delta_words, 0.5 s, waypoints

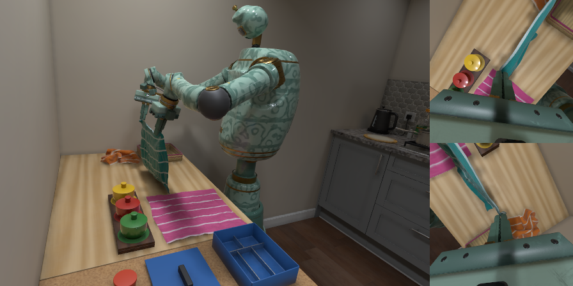R -324 267 1229, -11 95 -31, -98 -16 -13, 2. L -202 270 996, -30 95 11, 64 12 76, 2. Base. Camera 537, 3 28 96, 99 -10 0

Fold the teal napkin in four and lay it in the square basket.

R left 5 up 61 near 1 tipnear 4 ccw 1 tipleft 5 open 3 L left 6 up 62 near 7 tipnear 3 cw 3 tipleft 6 close 2 B500500500
